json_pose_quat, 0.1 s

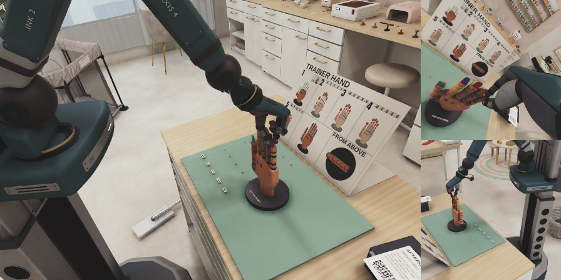R 574 77 243, 1 -7 -100, 98 22 0, 0, tips 14 36 124, 17 54 126, 6 44 63. Base. Camera 465 -512 685, -7 81 -58, 99 0 -12
{"arm": {"position": [0.574, 0.077, 0.243], "rotation": [0.026, 0.625, 0.780, -0.022], "gripper": 0.000, "thumb": [0.014, 0.036, 0.124], "index": [0.017, 0.054, 0.126], "middle": [0.006, 0.044, 0.063]}, "base": [0.000, 0.000, 0.000]}

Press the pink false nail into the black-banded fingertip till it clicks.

{"arm": {"gripper": 0.009, "thumb": [0.015, 0.032, 0.124], "index": [0.015, 0.067, 0.125], "middle": [0.006, 0.044, 0.071]}}
